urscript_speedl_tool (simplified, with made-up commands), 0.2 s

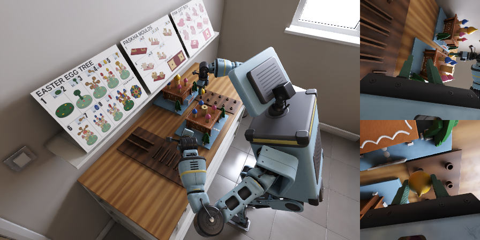R 155 940 1162, -1 100 -1, 50 2 86, 51. L 1 836 644, -14 66 74, 37 -66 65, 33. Base. Camera 1858, -1 74 68, 100 1 0

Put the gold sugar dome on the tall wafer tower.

right: speedl(in_tool([-0.033, -0.060, -0.206, 0.00, 0.00, 0.00]), a=5)
right: rq_move(147)
left: speedl(in_tool([0.000, 0.000, 0.000, 0.00, 0.00, 0.00]), a=5)
left: rq_move(179)
set_base([0.000, 0.000, 0.00])
